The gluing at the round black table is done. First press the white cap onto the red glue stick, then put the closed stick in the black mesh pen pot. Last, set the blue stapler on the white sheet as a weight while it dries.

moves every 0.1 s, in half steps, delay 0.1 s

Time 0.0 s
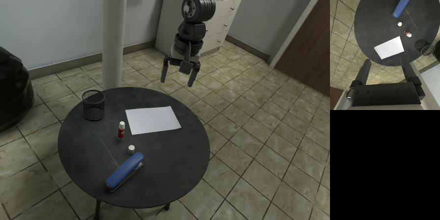C541 R527575369500600500400500497068

hold
R493516497499498498500
R483542493496492498496
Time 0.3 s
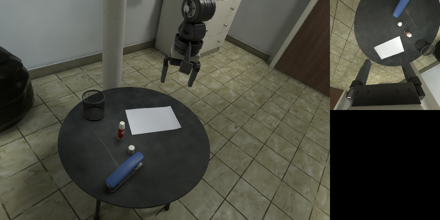C541 R527575369500600500400500497068

R470570489495488496500
R462590485491484494500
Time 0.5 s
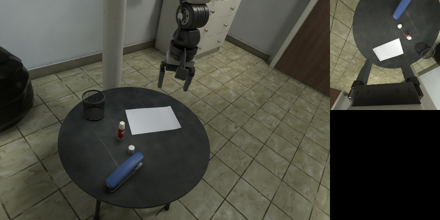C541 R525581368501600498400501493064

R458600483489482495500
R458602483489482495495
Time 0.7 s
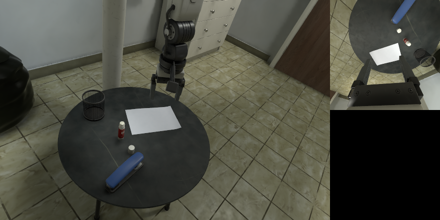C541 R520592366504600495401503487064

R457602484488482496500
R457602484489482498500
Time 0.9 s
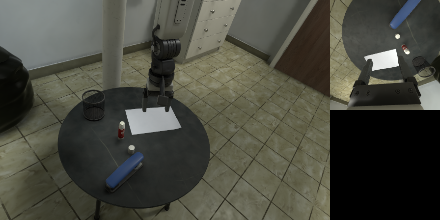C541 R516603365506599491402504480059

R458602483489482498500
R461602483489484498497
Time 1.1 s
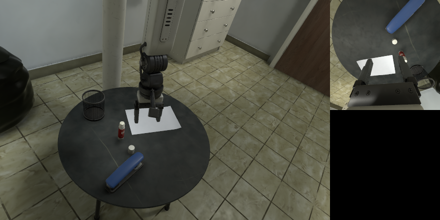C541 R512611363506599489403503475059

R466600487490486500500
R473594490491488501500
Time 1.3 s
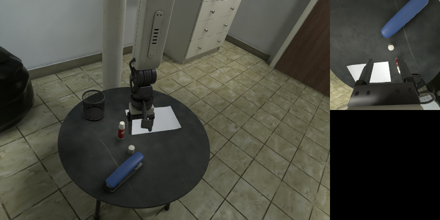C541 R507625361508598484405503468056

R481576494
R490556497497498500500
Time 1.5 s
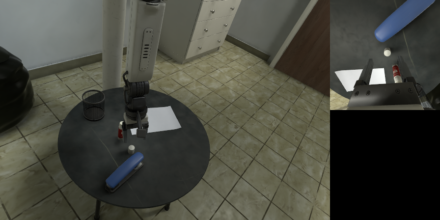C541 R504635360508598482407501464056

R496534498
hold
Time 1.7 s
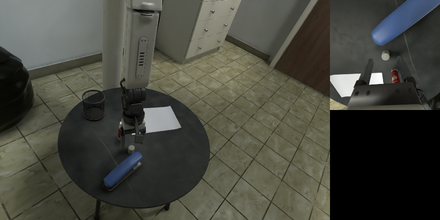C541 R504641360509598481407501463056

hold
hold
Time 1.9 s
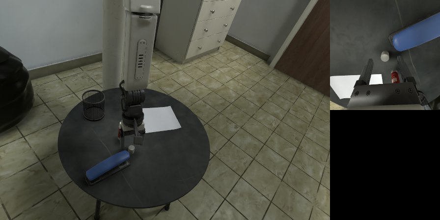C541 R503641360509598481407501463056

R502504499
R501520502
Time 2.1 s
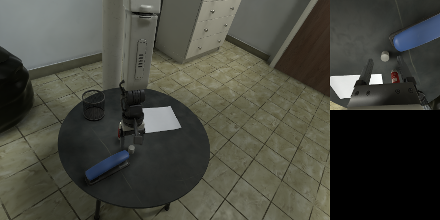C541 R504641360509598481407501463056

R501536504
R501538504
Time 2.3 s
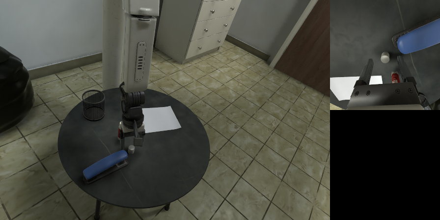C541 R504644360509598481407501463056

R501530502
R500516500
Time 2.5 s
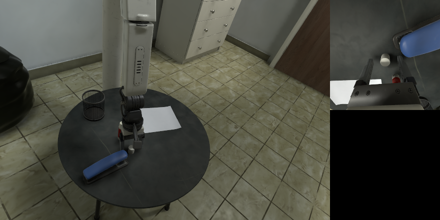C541 R504648360509598481407501463056

hold
hold
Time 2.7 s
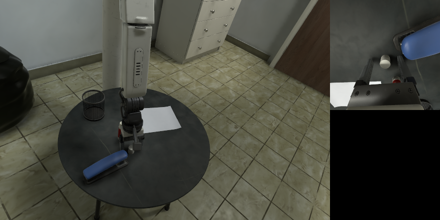C541 R504650360509598481407501463056

hold
R500500500500498500460
R500500500500498500460
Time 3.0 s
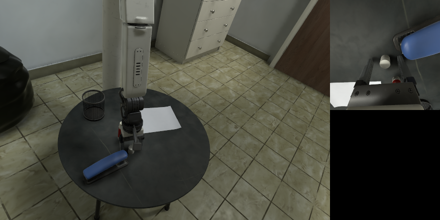C541 R504650360509598481407501463056

R500500500500500500460
R500500500500500500476
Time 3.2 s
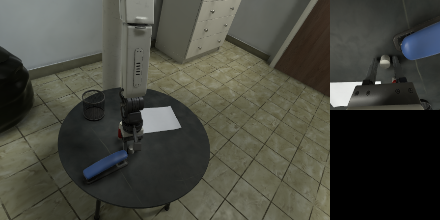C541 R504650360509598481407501463035

hold
hold
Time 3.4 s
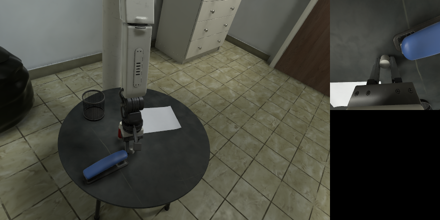C541 R504650360509598481407501463021

R502488499
R502468499
R498446501
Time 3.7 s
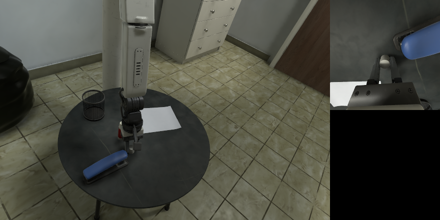C541 R504649360509598481407501463021

R495432503
R493424507499502498500
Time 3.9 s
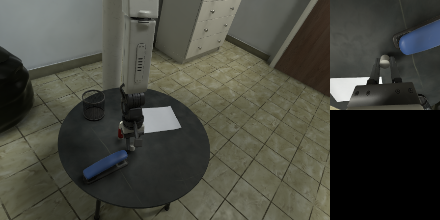C541 R504645360509598481407501463021

R486422518496502498500
R475426530494500499500
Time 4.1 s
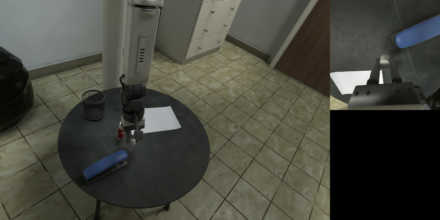C541 R503635361509598481407502463021

R464452543492500499500
R455480551489502498500
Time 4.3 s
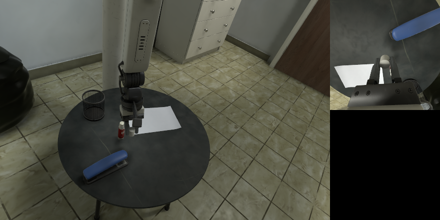C541 R501626364510597478407501463021

R459502546490502497500
R471512535493500497500
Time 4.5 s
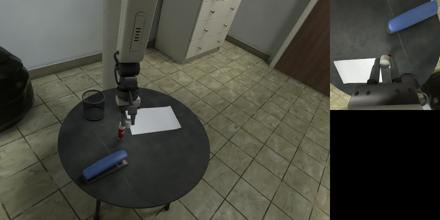C541 R496624369511596474407500464021

R486514518
R495510506
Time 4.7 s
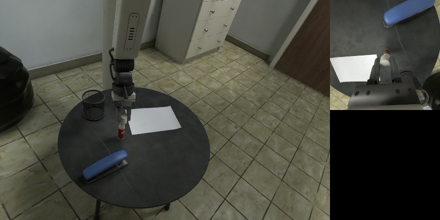C541 R493625373512595472407501464021

R500506500
R500504500
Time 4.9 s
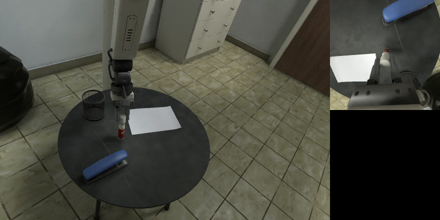C541 R492626374512595471407500464021

hold
hold
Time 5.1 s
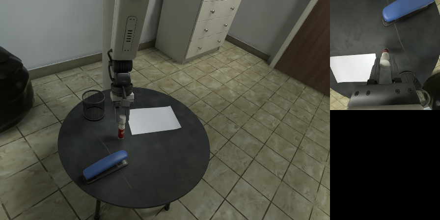C541 R492627374512595471407500464021

R500508503
R500516503497500500500
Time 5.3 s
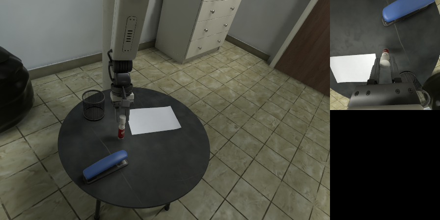C541 R492627374512595471407500464021

R498512504488500496500
R499506506480500492500
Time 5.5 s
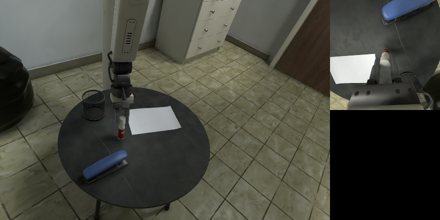C541 R492628374512595471407500464021

R499504506472500488500
R500502503469500488500
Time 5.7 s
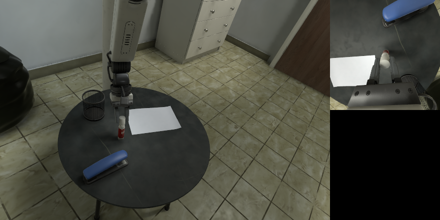C541 R492629375514592464407500464021

R500500497
R503500490497500500500
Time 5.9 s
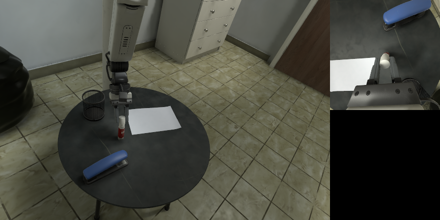C541 R492629375518587454407500464021

R503502490513500505500
R502504496524500510500
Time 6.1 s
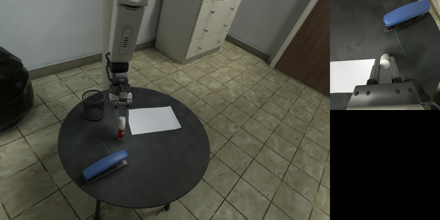C541 R492629374518586453407500464021

R500504497528500512500
R500504500530500511500
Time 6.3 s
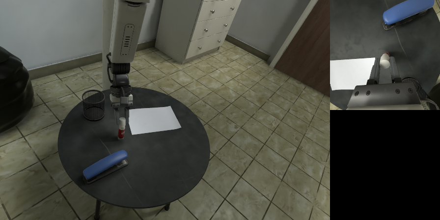C541 R492630374515591462407500464021

R500504500527500510500
R500506503524500510500
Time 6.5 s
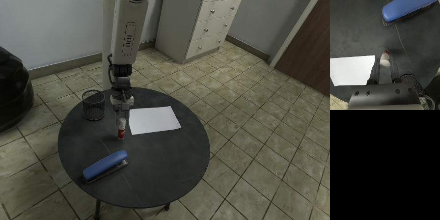C541 R492630374511595472407500464021

R500504500515500507500
R498502501
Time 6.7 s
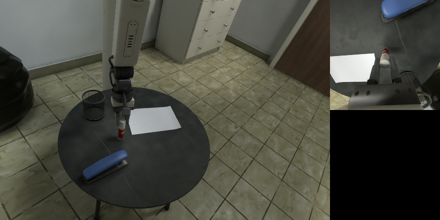C541 R492631374508598480407500464021

hold
hold
R500508500
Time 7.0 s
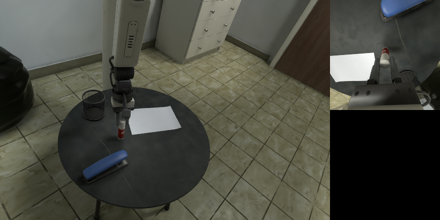C541 R492631374507598481407500464021

R500518500
R500520500
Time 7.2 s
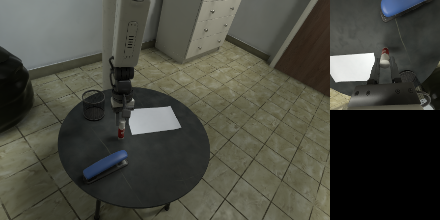C541 R492632374507598481407500464021

R502516499
R501514502
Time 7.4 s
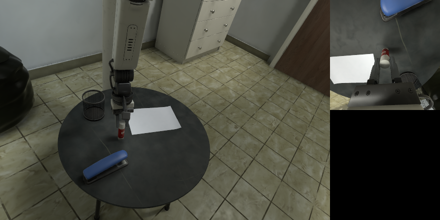C541 R492634374507598480407500464021

R500516503
R498516501
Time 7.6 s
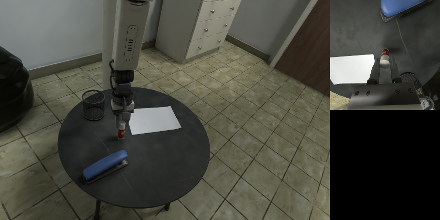C541 R492634374507598481407500464021

hold
hold
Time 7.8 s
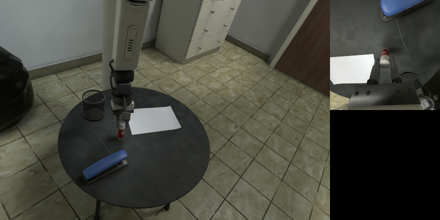C541 R492634374507598481407500464021

R500506500
R501492502
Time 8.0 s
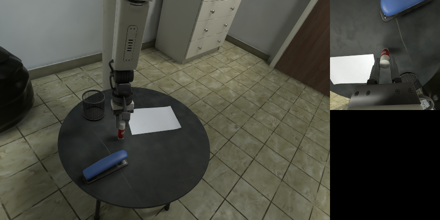C541 R492634374508598481407500464021

R500472500
R498450501
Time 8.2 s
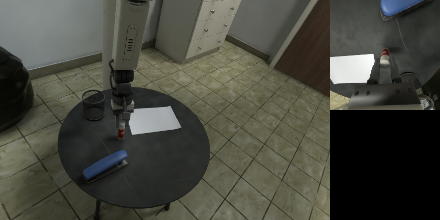C541 R492633374507598481407500464021

R497428502500502500500
R490412507500506500500
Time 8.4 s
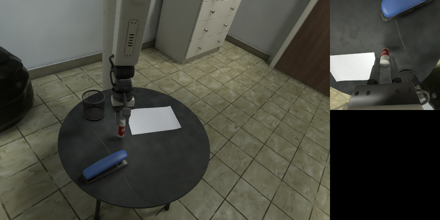C541 R492628374507598481407500464021

R477412519499512498500
R462422532500516497500
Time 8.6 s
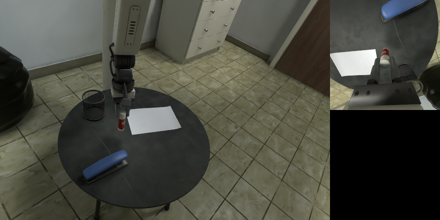C541 R491619375507598480406500465021

R444442545500524497500
R433462555500530500500
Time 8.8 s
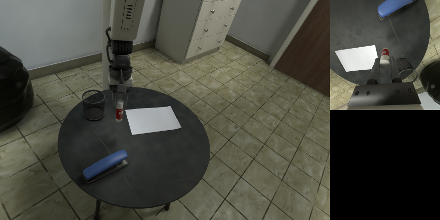C541 R487610378507598480404501471021

R428482561500532500500
R425494560500532500500
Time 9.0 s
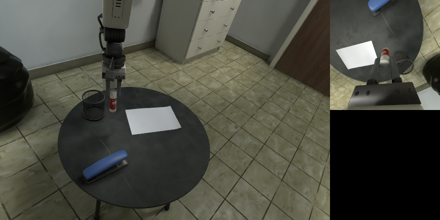C541 R482606382506598480402501479021

R430500557498530501500
R440504550498526501500
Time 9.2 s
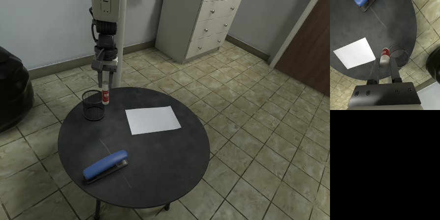C541 R474605389503598479400502491021

R455506537500520503500
R470506524500514503500
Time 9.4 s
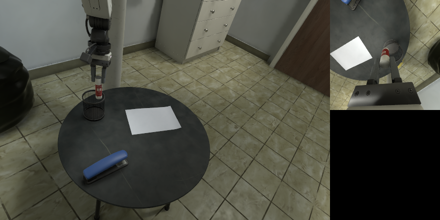C541 R466605396500598478400501504021

R485504513
hold
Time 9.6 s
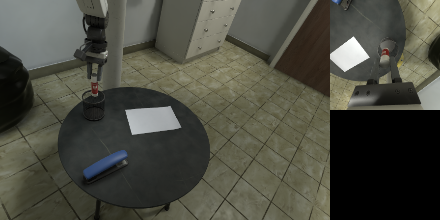C541 R463606399498598478400500508021

hold
hold
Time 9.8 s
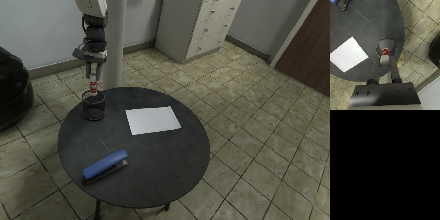C541 R462606400498597478401500510021

R498528501500502500500
R497560502
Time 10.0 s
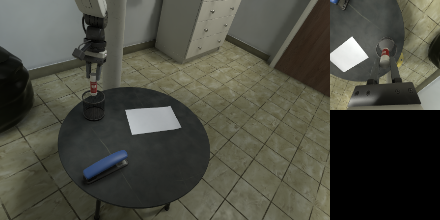C541 R462607400498597478401500510021

R498580504
R498584501500502500500
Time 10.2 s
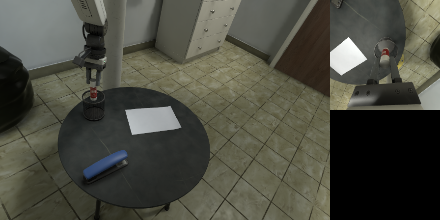C541 R461615400498597478401500511021

R500576500
R500562500
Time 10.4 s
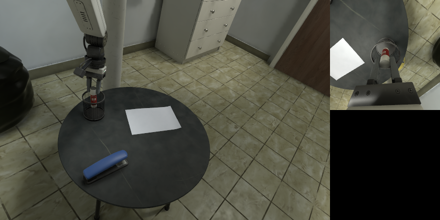C541 R461624400497597478401500512021

R501544502
R500530500
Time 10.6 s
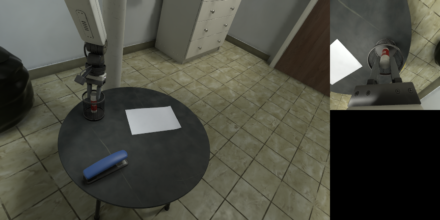C541 R461630400497597478401500512021

R500514500
R500504500
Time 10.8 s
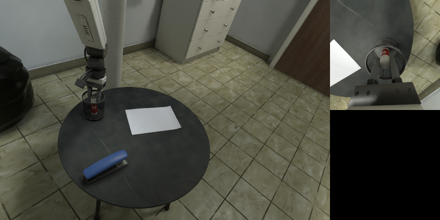C541 R461632400497597478401500512021

hold
hold
R500500500500500500510
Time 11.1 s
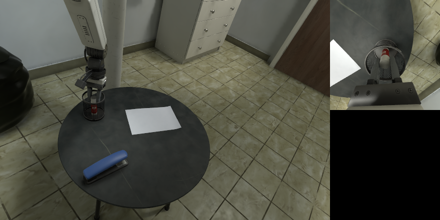C541 R461633400497597478401500512021

R500500500500500500506
hold
